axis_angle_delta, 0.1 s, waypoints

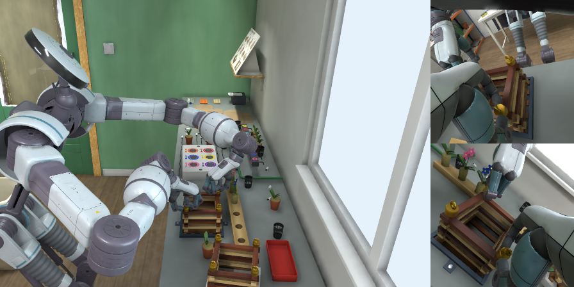R 568 -73 117, -1 -2 -100, 98 18 -1, 10, tips 24 36 133, 27 78 136, 9 56 79. L 698 58 117, 0 1 -100, 86 51 1, 10, tips 24 -36 133, 26 -78 135, 9 -56 79. Base. Camera 602 -1278 976, 5 91 -42, 100 -4 3

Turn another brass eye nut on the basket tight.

right position: 0.1 0.1 0.1; rotation: 0.02 0.00 1.00 31.8; gripper: 1.5; thumb: 0.0 -0.4 0.0; index: 0.0 0.3 -0.1; middle: 0.0 -0.1 0.0
left position: 0.0 0.1 0.1; rotation: -0.01 -0.01 1.00 35.6; gripper: 1.4; thumb: 0.1 0.3 0.0; index: 0.0 -0.3 0.0; middle: 0.0 0.0 0.0
base: 0.0 0.0 0.0
